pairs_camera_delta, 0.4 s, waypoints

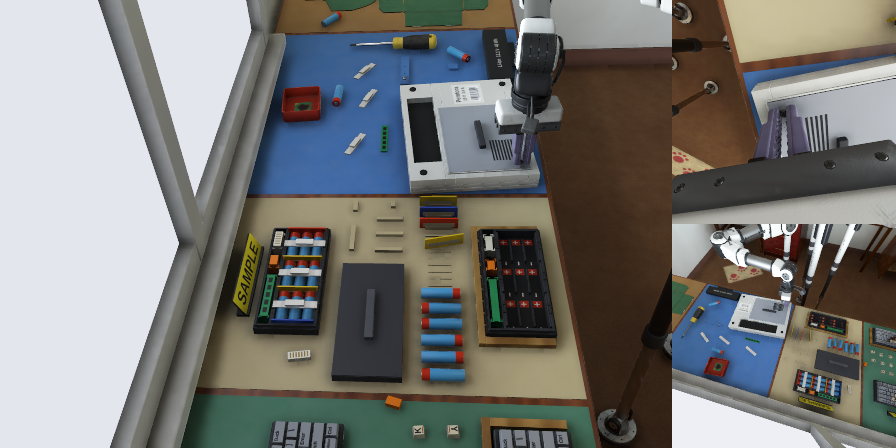R 355 -128 1341, 7 72 69, -100 7 3, 8. Base. Camera 1679, -8 -72 -69

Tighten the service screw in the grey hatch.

rotation rx=+0.2 ry=+0.9 rz=+0.6 grip=+15
